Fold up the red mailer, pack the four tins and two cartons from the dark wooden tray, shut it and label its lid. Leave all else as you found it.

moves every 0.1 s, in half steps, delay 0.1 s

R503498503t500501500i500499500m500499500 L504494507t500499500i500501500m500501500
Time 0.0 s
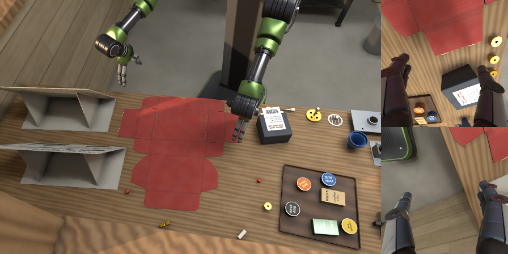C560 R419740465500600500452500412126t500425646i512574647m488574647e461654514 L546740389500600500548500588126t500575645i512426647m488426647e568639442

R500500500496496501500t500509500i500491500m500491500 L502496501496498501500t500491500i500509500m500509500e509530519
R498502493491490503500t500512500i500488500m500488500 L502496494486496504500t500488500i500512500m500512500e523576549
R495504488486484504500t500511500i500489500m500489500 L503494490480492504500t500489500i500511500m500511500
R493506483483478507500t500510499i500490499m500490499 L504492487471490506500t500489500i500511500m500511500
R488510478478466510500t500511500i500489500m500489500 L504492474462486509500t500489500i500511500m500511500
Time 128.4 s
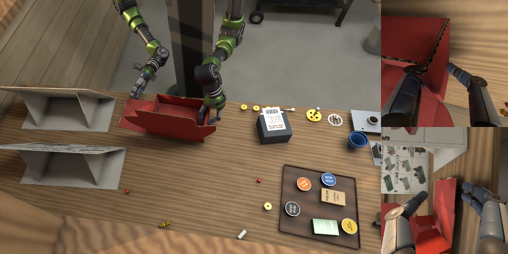C560 R423751440443546431495581558066t500458646i512541647m488541646e407708554 L508753402472593475593520470004t500511645i512490647m488491646e538718499

R511500503500504500500 L500482494518500497500
L499488496513500498500
R503500503 L501492498
hold
hold
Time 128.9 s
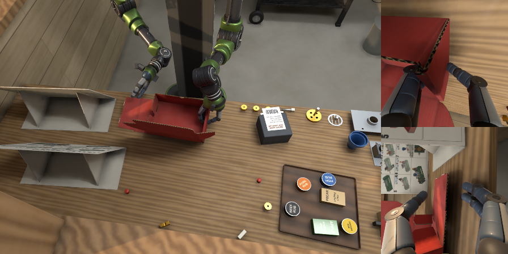C560 R424751440442546433496581558066t500458646i512541647m488541646e406709552 L508751401474595483594520472004t500511645i512490647m488491646e536717493

hold
R496498486
R490498472
R485498460
R484498457
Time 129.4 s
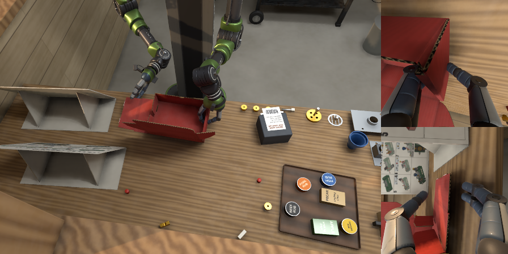C560 R423751436442546433496581559066t500458646i512541647m488541646e410710552 L508751401474595483594520472004t500511645i512490647m488491646e536717493

R484498457
R484498462
R490498476 L500504506493500502500
R497498491 L502510509486500504500
L503514511482500505500
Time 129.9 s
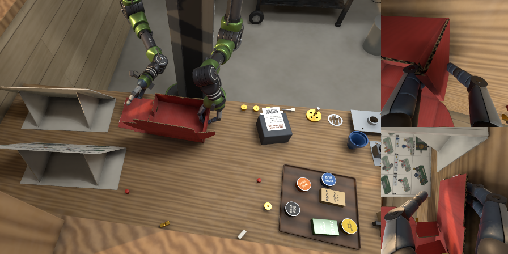C560 R420751428442546433496581559066t500458646i512541647m488541646e417712551 L508751402473594480594520471004t500511645i512490647m488491646e537718496

R501496502 L503514511480500504500
R501496502 L503514511480500504500
R501496502 L501514511480500504500
R501496502 L503514511480500504500
R503492503499500502500 L503514511482500505500
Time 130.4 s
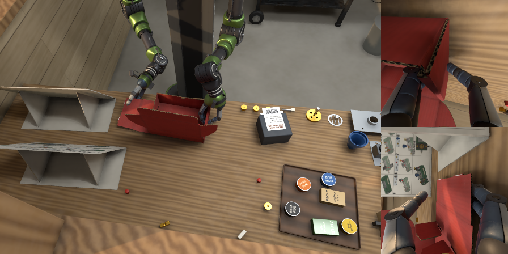C560 R420751429442546433496581559066t500458646i512541647m488541646e417712551 L508755403471589466593518468003t500511645i512490647m488491646e541719506

R506480500503500511500
R511464497506498523500 L501502504493500502500
R519450493506494529500
R525442493503490526500
R530440492497488516500i500499500
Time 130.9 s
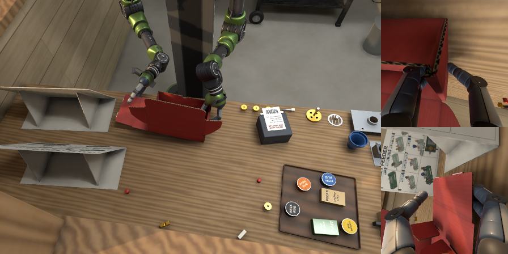C560 R423743427438539432482578561066t500458646i512542647m488541646e416712550 L508756404469587461593518467003t500512645i512490647m488492645e542719510

R535440494490486505500
R540442491485484493500 Li500520489m500516492
R542446492484482485500 L501498502498502499500
R531458493484486478500 Li500520490m500514493
R518472495485490474500
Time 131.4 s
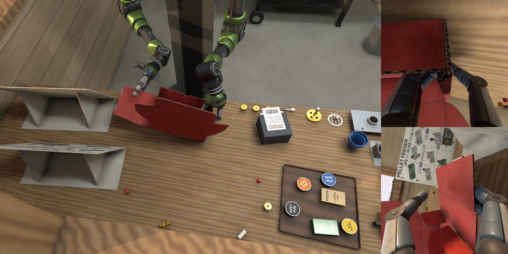C560 R431730425448535422480584551066t500458646i512541647m488541646e413711551 L508756404469587461593518467004t500513646i512490646m488494644e542719510

R506482495485494468500
R499488496486496464500
R495490494484498462500m500499501
R493490496484498462500
R493492496486498462500 Lt500477488m500512494
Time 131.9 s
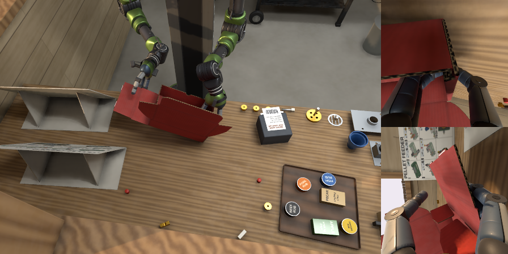C560 R431728424461538416502592540066t500458646i512541647m488542647e414710553 L508756404469587461593518467004t500513646i512490646m488494644e542719510

R493492496486500462500
R495494494486500462500
R496496493486502462500 L499500502
R497498489487502461500m500499500
R496500486487502461500
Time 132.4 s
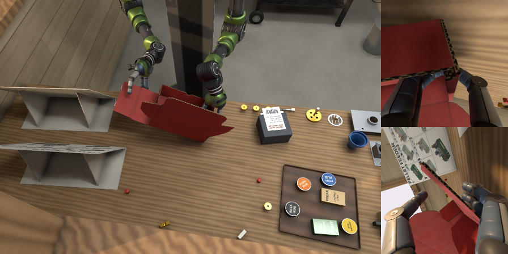C560 R430727422473539412530590531066t500458646i512541647m488541647e416710555 L508756404469587461593518467004t500513646i512490646m488495644e542719510

R498500487487502461500 Lt500476487m500510495
R497500489486504462500
R497500489486504462500m500499499
R498500487487504461500
R502504488489504461500
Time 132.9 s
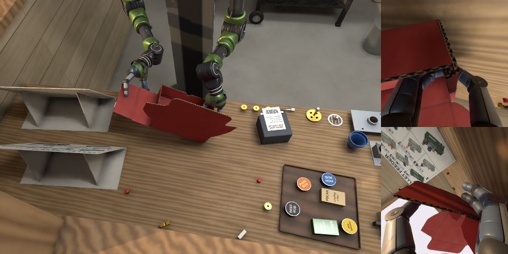C560 R430727419483537408556580522066t500458646i512541647m488541646e419711554 L508756404469587461593519468004t500513646i512489646m488495644e542719510

R505506489491504462500 Lt500475487m500509496
R511510491491504460500
R513512491491504460500
R515512492493504460500 Lm500507497
R516514490493504460500m500500501
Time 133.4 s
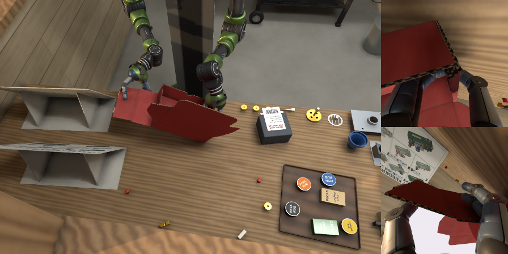C560 R432729416493534406578560515067t500457646i512541647m488541646e420712552 L508756404469587461593519468004t500514646i512489646m488496644e542719510

R516512490493504460500
R516512490495504463500t500503500
R512508495497504474500t500502500m500499500
R507504498t500505500i500497500m500496500
Rt500509499i500494499m500494499 Lt500474486m500505498
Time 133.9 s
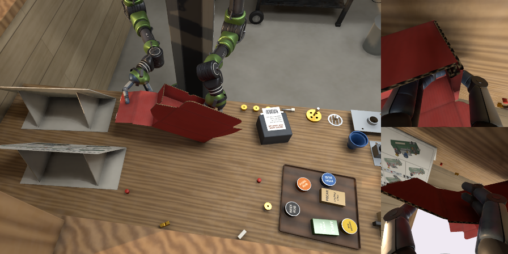C560 R434731415498531405590541512068t500455646i512540647m488540647e420713550 L508756404469587461593519468005t500514646i512488646m488496644e542719510

R502500499501502498500
Ri500496500m500496500
Ri500497500m500497500
R502498501502502501500t500503500i500499500m500498500
R499494504505500512500t500502500m500499500
R494488507507500525500i500501500
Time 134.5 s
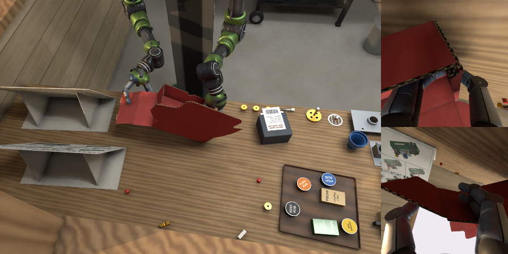C560 R434732415498531405590542511058t500460645i512534646m488536646e420713550 L508756404469587461593519468005t500514646i512488646m488496644e542719510

R491486510508498536500t500501500i500502500m500500501
R488484511509498538500
R486484511509498538500
R486484511509498538500m500499500
R488486511509498540500
